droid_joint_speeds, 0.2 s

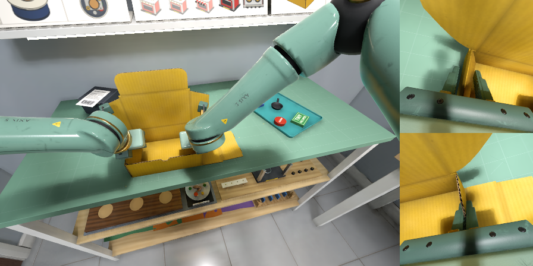R joints 128 9 -138 114 -141 60 -74, 540 -76 21, 59 0 -81, 0 -100 0, 2. L joints 109 34 -112 117 75 -84 119, 547 130 40, 56 0 -83, 1 -100 1, 31. Torso joints 251. Base. Head -11 46. Camera 181 -16 437, 68 -14 -72, -20 -98 0

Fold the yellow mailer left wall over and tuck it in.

[-0.01, 0.00, 0.00, 0.00, 0.00, 0.00, 0.00, 1.00, 0.02, -0.01, -0.05, 0.00, -0.06, 0.04, 0.04, 0.73, 0.002, 0.000, 0.000, 0.00, 0.00, 0.00]
